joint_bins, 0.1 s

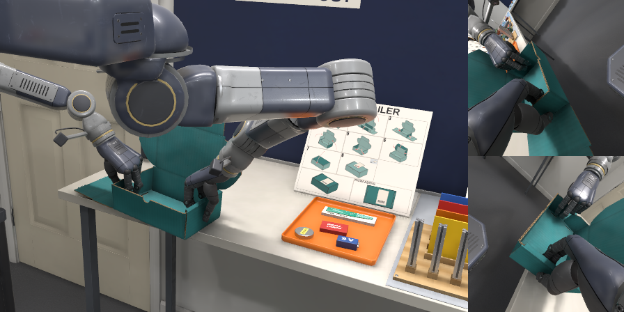R joints 46 87 -120 94 123 -34 -66, 421 -105 834, 4 1 -100, 2 100 1, 4, tips 17 34 123, 24 54 122, 6 53 121, -10 43 53, -22 42 51. L joints 52 80 -114 101 101 -38 -59, 412 106 839, 18 0 -98, 6 100 1, 0, tips 16 -43 122, 24 -55 124, 4 -55 124, -10 -42 56, -22 -42 51. Torso joints 571. Base. Camera -469 -616 1344, 85 41 -33, 45 -89 5

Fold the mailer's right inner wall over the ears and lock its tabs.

128 128 128 128 128 128 128 0 128 128 128 128 128 128 128 128 128 128 128 128 128 128 128 128 127 129 127 129 127 125 0 128 128 128 128 128 128 128 128 128 128 128 128 128 128 128 128 128 128 128
